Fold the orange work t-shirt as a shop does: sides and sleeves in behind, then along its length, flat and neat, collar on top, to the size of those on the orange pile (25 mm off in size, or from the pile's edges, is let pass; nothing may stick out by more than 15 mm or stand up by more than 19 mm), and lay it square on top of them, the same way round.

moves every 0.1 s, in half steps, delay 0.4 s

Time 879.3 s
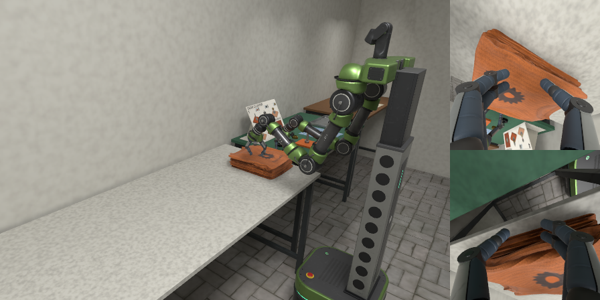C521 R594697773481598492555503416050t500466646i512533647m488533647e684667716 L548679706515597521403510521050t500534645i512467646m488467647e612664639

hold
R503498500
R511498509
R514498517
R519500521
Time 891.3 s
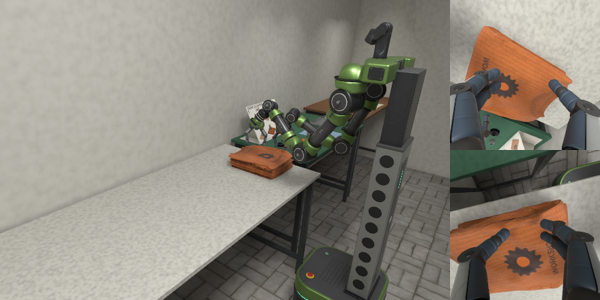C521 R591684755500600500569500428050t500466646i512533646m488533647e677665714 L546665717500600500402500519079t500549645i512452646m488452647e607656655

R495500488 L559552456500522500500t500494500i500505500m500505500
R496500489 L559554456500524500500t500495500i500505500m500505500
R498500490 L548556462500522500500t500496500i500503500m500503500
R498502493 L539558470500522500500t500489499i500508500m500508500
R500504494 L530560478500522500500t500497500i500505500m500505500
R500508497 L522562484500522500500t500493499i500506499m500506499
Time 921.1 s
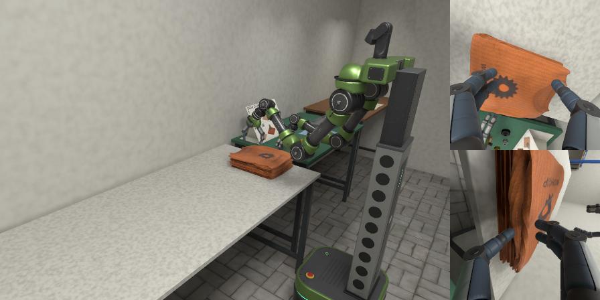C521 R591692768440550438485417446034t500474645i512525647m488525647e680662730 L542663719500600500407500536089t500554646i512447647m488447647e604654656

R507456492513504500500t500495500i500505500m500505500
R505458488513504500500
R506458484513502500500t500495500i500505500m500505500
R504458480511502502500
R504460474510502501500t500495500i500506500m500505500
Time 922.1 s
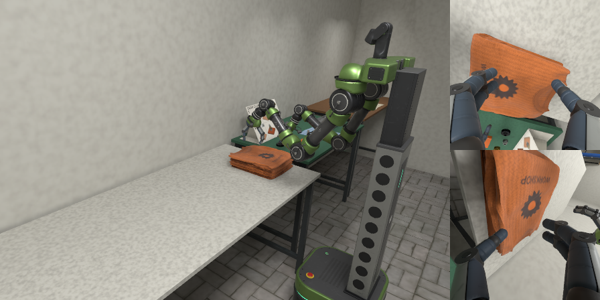C521 R593674764437560450483427433059t500461645i512537647m488537647e681664726 L542663719500600500407500536089t500554646i512447647m488447647e604654656

R502464449510502501500t500494500i500506500m500506500
R502468449510504501500
R501476462
hold
hold
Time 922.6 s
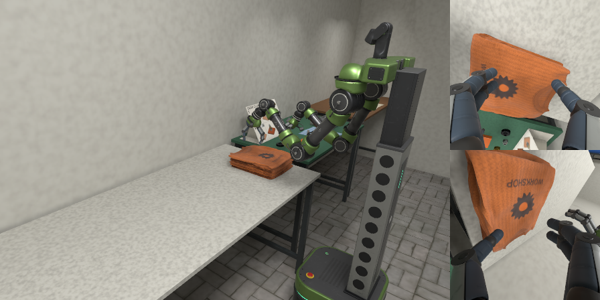C521 R593666756436564458482434428072t500455645i512544647m488544647e682665721 L542663719500600500407500536089t500554646i512447647m488447647e604654656

hold
hold
R515516507t500503500i500498500m500498500
R528534516500500497500t500510500i500493500m500493500
R537548521t500503500i500499500m500498500
R536550523500500497500t500513499i500490499m500490499
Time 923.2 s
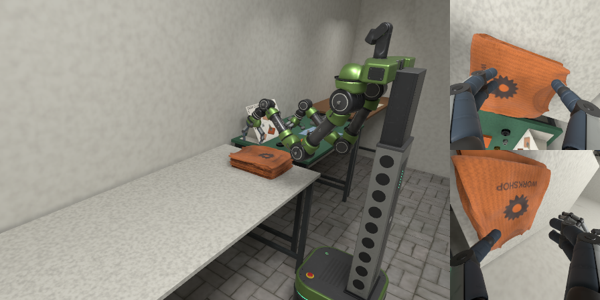C521 R593663750435565461481436426080t500451645i512548647m488547647e683666718 L542663719500600500407500536089t500554646i512447647m488447647e604654656

R533550520t500501500i500497500m500497500
R528548516500500497500t500507500i500494500m500494500
R522548511t500499500i500498500m500499500
R517548504498500496500i500499500
R511552499t500499500i500499500m500499500
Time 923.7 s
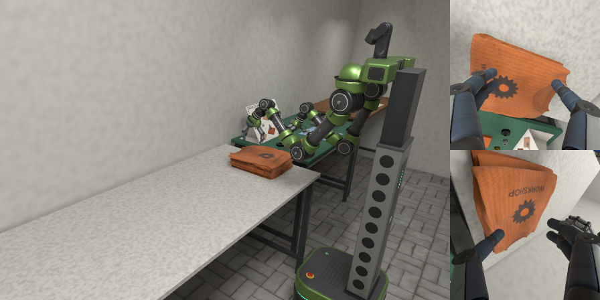C521 R598670754436566461480436426063t500461645i512541646m488540646e688668716 L542663719500600500407500536089t500554646i512447647m488447647e604654656

R508554497t500501500
R507556495500500500500t500505500i500497500m500497500
R505554494t500501500i500498500m500498500
R502546494t500504500i500496500m500496500
R499534492t500499500i500499500m500499500
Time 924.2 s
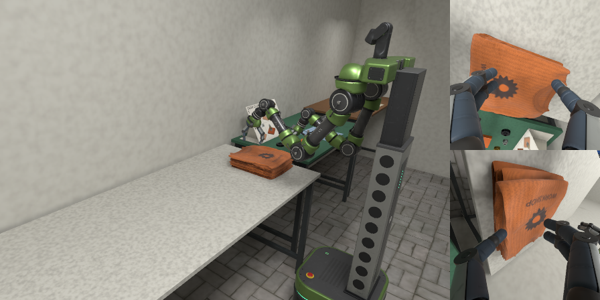C521 R602680756438567460479436426060t500461645i512538647m488538646e692668714 L542663719500600500407500536089t500554646i512447647m488447647e604654656

R493518486
R487506478m500501500
R482498472
R481496470
R487496478
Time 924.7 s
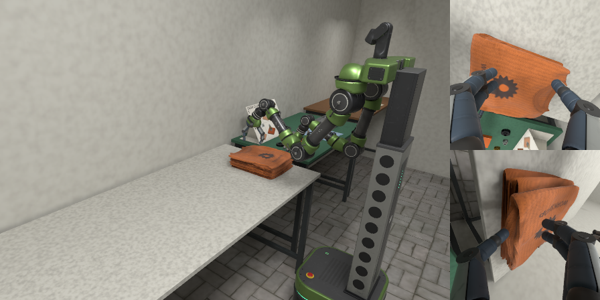C521 R602691755438567460479436426053t500465645i512535647m488535647e696669711 L542663719500600500407500536089t500554646i512447647m488447647e604654656

R495496490
R506498505
R513498516
R519500521
R515500526
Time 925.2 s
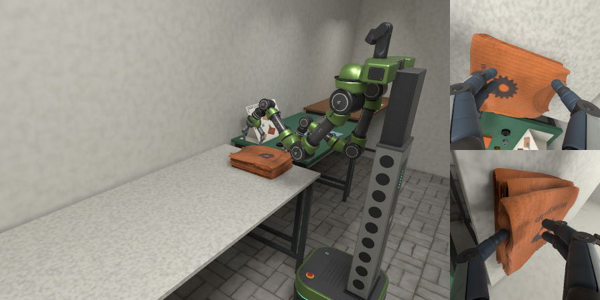C521 R599692750438567460479436426055t500463645i512535647m488536647e696669710 L542663719500600500407500536089t500554646i512447647m488447647e604654656

R488502535
R462502541
R455500525
R465498501
R474496481
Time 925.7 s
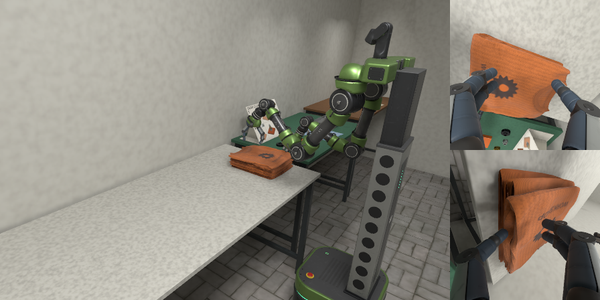C521 R601692754438567460479436426055t500463645i512535647m488536647e695669711 L542663719500600500407500536089t500554646i512447647m488447647e604654656

R481494473
R489494480
hold
R505500504
R512500513
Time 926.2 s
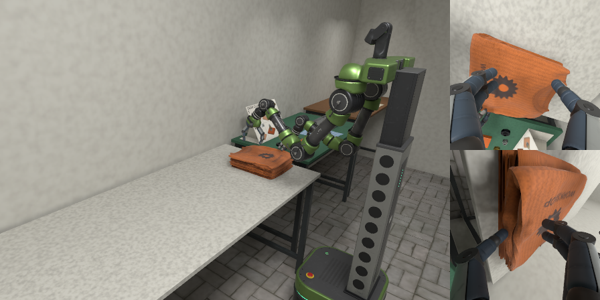C521 R594692757438567459479436426055t500463645i512535647m488536647e690668715 L542663719500600500407500536089t500554646i512447647m488447647e604654656

R519500521
R516500527
R490502536
R463502542
R455500525
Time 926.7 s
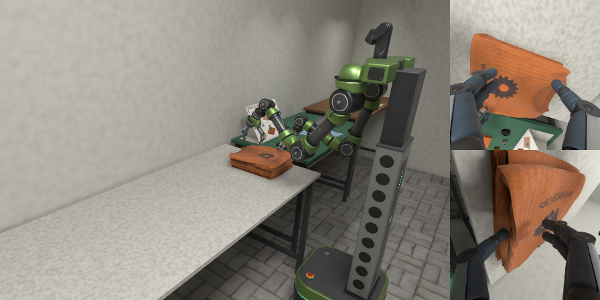C521 R593691756438567460479436426055t500463645i512535647m488536647e690668714 L542663719500600500407500536089t500554646i512447647m488447647e604654656

R463498500
R474494481
R481494473
R489494480
hold
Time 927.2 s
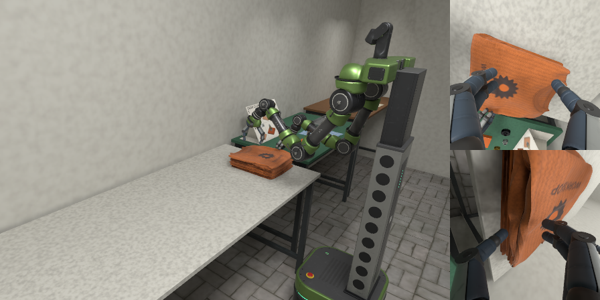C521 R590692763438567459479436426055t500463645i512535647m488536647e685667719 L542663719500600500407500536089t500554646i512447647m488447647e604654656

R502500501
R508500509
R517500520
R523500525
R519500521
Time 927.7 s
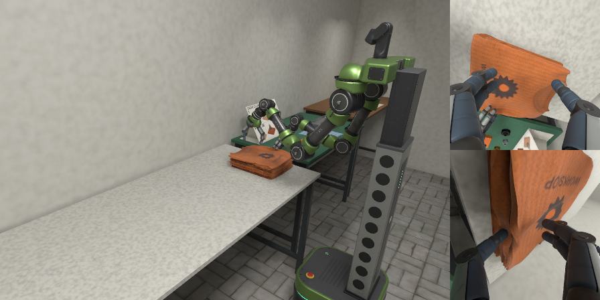C521 R586691759438567460479436426055t500463645i512535647m488536647e684666719 L542663719500600500407500536089t500554646i512447647m488447647e604654656

hold
hold
hold
hold
R505474497t500499500i500502500m500501500
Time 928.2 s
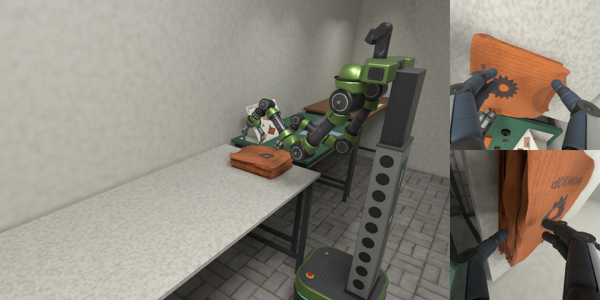C521 R589692763438567460479436426055t500463645i512535647m488536647e684666719 L542663719500600500407500536089t500554646i512447647m488447647e604654656

R511448496t500498500i500503500m500502500
R512432495
R514432493t500496500i500504500m500504500
R512440489499500502500
R512446489500500503500t500496500i500503500m500504500
R510450485t500496500i500503500m500504500
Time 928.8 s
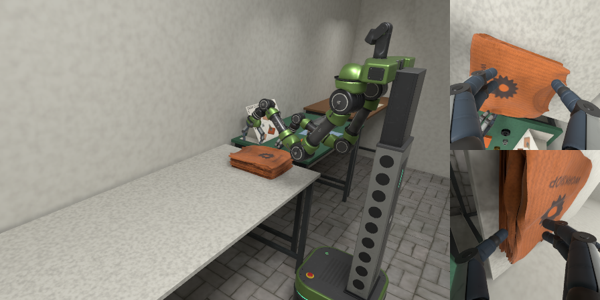C521 R590687764438567460479436426058t500462645i512537647m488537647e684666720 L542663719500600500407500536089t500554646i512447647m488447647e604654656

R509452484t500496500i500504500m500504500
R507454480502500501500t500496500i500505500m500505500
R504456477t500497500
R504460474t500496500i500505500m500505500
R504464471502498501500t500496500
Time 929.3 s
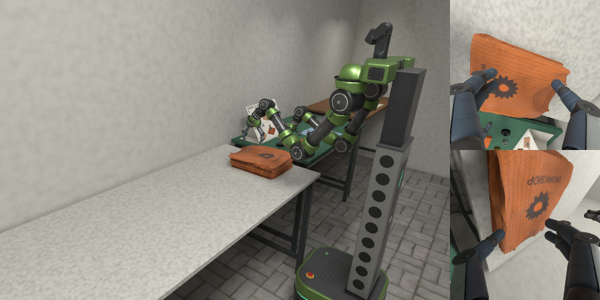C521 R592676762437566460479436426066t500457645i512541647m488541647e683666721 L542663719500600500407500536089t500554646i512447647m488447647e604654656

R503468469t500495500i500505500m500505500
R500472466500500503500
R500478463500500503500t500495500i500505500m500505500
R500482463
R499490473t500498500
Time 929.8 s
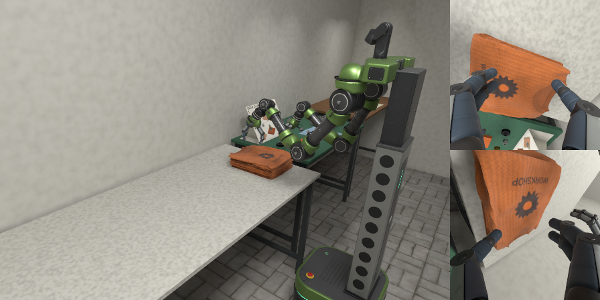C521 R593667758436566461479436426078t500452645i512547647m488547647e682665721 L542663719500600500407500536089t500554646i512447647m488447647e604654656

R500494484i500501500
hold
hold
hold
R501496498 L501494498
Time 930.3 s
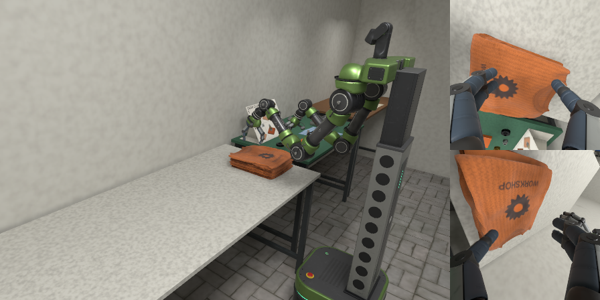C521 R593663751435566461481437425089t500446645i512553647m488553647e682666719 L542663719500600500407500536089t500554646i512447647m488447647e604654656

R501484498e499486502 L503484497e499486502
R501468498e499470502 L501468498e499470502
R501452498e499454502 L501452498e499454502
R501438498e495446503 L501438498e496444505
R501436498e495444503 L503436497e496442505
R501436498e495444503 L501436498e496442505
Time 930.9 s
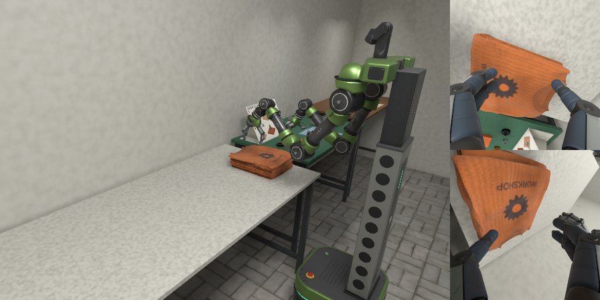C521 R593662750436566461481436425090t500446645i512553647m488553647e682666718 L542661719500600500407500536089t500554646i512447647m488447647e604654656

R501442498e496446502 L501442498e497444503
R501444498e499446502 L501446498e499446502
R501446498e499446502 L503446497e499446502
R501446498e500446500 L503446497e500446500
R501446498e500446500 L501446498e499446502
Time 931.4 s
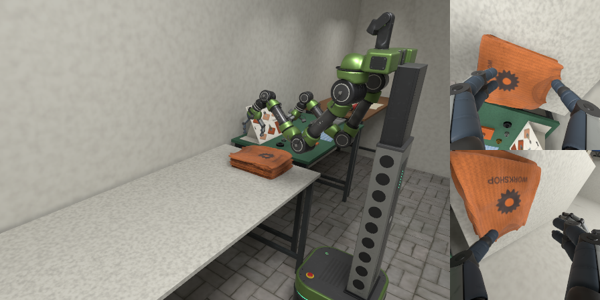C521 R593649750436566461481436425090t500446645i512553647m488553647e682655719 L542649719500600500407500536089t500554646i512447647m488447647e603643657

R501446498e500446500 L501448498e499446502
R501454498e503448497 L501454498e501448498
R501466498e507456495 L501466498e503456497
hold
hold
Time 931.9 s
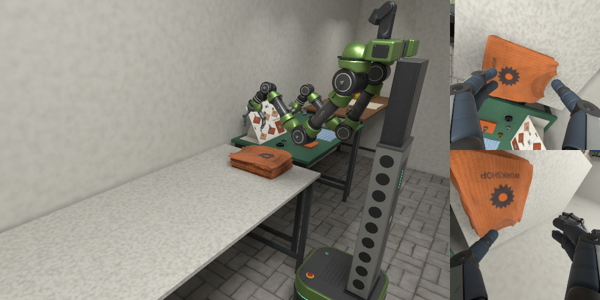C521 R593638750435566461481436425090t500446645i512553647m488553647e682644719 L542638719500600500407500536089t500554646i512447647m488447647e603632657

hold
hold
hold
hold
hold
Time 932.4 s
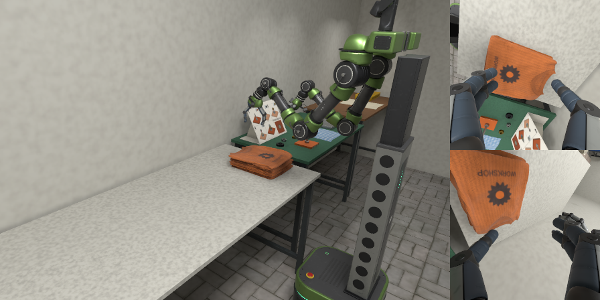C521 R593633750435566461481436425090t500446645i512553647m488553647e683636718 L542633719500600500407500536089t500554646i512447647m488447647e604624656

hold
hold
hold
hold
hold
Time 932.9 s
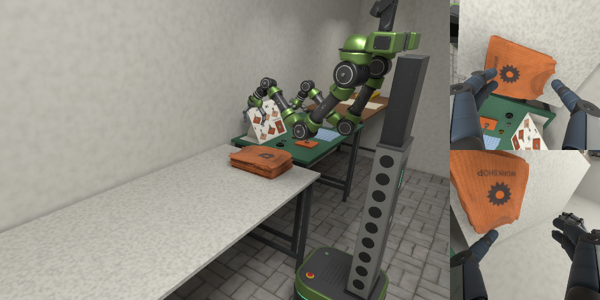C521 R593633750435566461481436425090t500446645i512553647m488553647e683636718 L542633719500600500407500536089t500554646i512447647m488447647e604624656

hold
hold
hold
hold
hold
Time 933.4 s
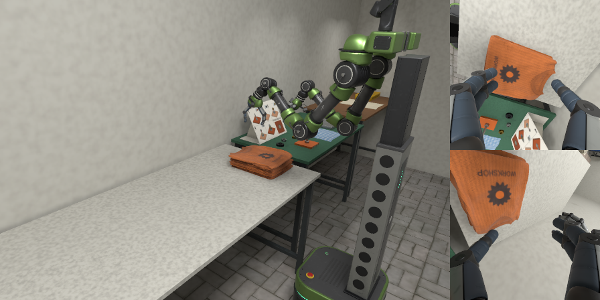C521 R593633750435566461481436425090t500446645i512553647m488553647e683636718 L542633719500600500407500536089t500554646i512447647m488447647e604624656

done
